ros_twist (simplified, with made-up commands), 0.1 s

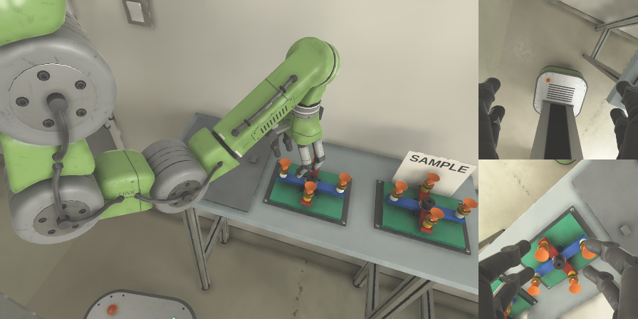R 340 -486 188, 1 -1 -100, 75 66 1, 60, tips 18 -38 146, 18 38 147, -18 38 147, -18 -38 147. L 415 95 168, 0 0 -100, 17 -98 0, 126, tips 18 74 147, 18 -74 147, -18 -74 147, -18 74 147. Base. Camera -157 -431 721, 67 10 -74, 15 -99 0

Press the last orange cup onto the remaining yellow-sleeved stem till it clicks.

right_twist: {linear: {x: 0.001, y: 0.002, z: 0.004}, angular: {x: 0.00, y: 0.00, z: 0.00}}
right_gripper: {position: 0.060}
right_thumb: {thumb_x: 0.000, thumb_y: 0.000, thumb_z: 0.000}
right_index: {index_x: 0.000, index_y: 0.000, index_z: 0.000}
right_middle: {middle_x: 0.000, middle_y: 0.000, middle_z: 0.000}
right_ring: {ring_x: 0.000, ring_y: 0.000, ring_z: 0.000}
left_twist: {linear: {x: 0.000, y: 0.000, z: 0.000}, angular: {x: 0.00, y: 0.00, z: 0.00}}
left_gripper: {position: 0.126}
left_thumb: {thumb_x: 0.000, thumb_y: 0.000, thumb_z: 0.000}
left_index: {index_x: 0.000, index_y: 0.000, index_z: 0.000}
left_middle: {middle_x: 0.000, middle_y: 0.000, middle_z: 0.000}
left_ring: {ring_x: 0.000, ring_y: 0.000, ring_z: 0.000}
cmd_vel: {linear: {x: 0.000, y: 0.000}, angular: {z: 0.00}}
